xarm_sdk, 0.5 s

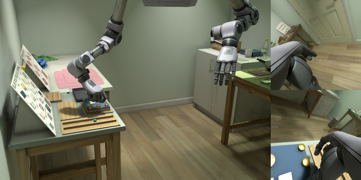R 258 -301 58, -6 -3 -100, -1 100 -3, 14, tips 15 26 108, 23 66 110, 5 44 74, -11 40 66, -27 38 59. L 217 314 266, 0 0 -100, -100 0 0, 96, tips 15 12 123, 26 -105 124, 5 -106 125, -16 -106 122, -40 -102 103. Base. Camera 1349 435 595, -85 -40 -33, -42 91 0
right.set_servo_cartesian([258.1, -300.9, 58.3, -178.3, -3.7, -179.5])
right.set_gripper_position(125)
right.move_thumb(15.4, 25.8, 108.5)
right.move_index(22.6, 66.3, 109.7)
right.move_middle(5.0, 43.6, 74.4)
right.move_ring(-11.3, 40.0, 66.1)
right.move_little(-27.1, 37.9, 59.5)
left.set_servo_cartesian([216.5, 313.7, 265.7, -180.0, 0.1, -90.0])
left.set_gripper_position(850)
left.move_thumb(15.0, 12.0, 123.1)
left.move_index(25.9, -105.4, 124.4)
left.move_middle(5.0, -106.2, 125.3)
left.move_ring(-16.1, -106.3, 121.7)
left.move_little(-39.7, -102.0, 103.2)
base.move(0.0, 0.0, 0.0)

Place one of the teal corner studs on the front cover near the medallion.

right.set_servo_cartesian([351.0, -254.6, 31.8, -178.1, -7.5, -150.5])
right.set_gripper_position(113)
right.move_thumb(15.3, 26.0, 108.4)
right.move_index(22.6, 66.1, 109.1)
right.move_middle(5.0, 43.7, 73.8)
right.move_ring(-11.3, 39.7, 66.1)
right.move_little(-27.1, 36.9, 59.5)
left.set_servo_cartesian([216.9, 313.8, 265.8, -180.0, 0.0, -90.0])
base.move(-0.1, 0.0, 0.0)
